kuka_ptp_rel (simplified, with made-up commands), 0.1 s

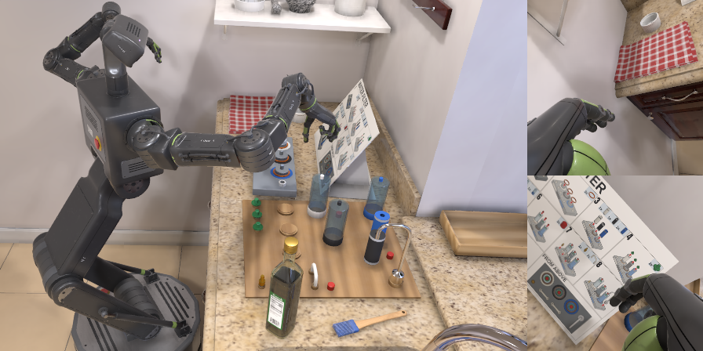R joints 117 57 -99 95 75 -80 56, 551 -329 221, 1 1 -100, 95 -31 0, 66, tips 15 6 125, 23 87 126, 6 88 126, -10 40 66, -22 39 60. L joints 112 107 -62 131 103 -98 26, 260 403 251, 0 -1 -100, -100 0 0, 96, tips 15 12 123, 21 -106 124, 4 -106 125, -13 -107 122, -28 -104 102. Torso joints 419. Base. Camera -395 -1369 1022, 48 67 -57, 84 -54 7

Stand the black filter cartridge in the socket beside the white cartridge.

R: PTP_REL {A1 0.54, A2 2.53, A3 -0.04, A4 -0.58, A5 -0.39, A6 -0.55, A7 -1.26}
R: GRIP(66.6)
L: PTP_REL {A1 0.03, A2 -0.13, A3 0.13, A4 -0.11, A5 0.06, A6 -0.16, A7 0.03}
SET_torso({t1 -0.8})
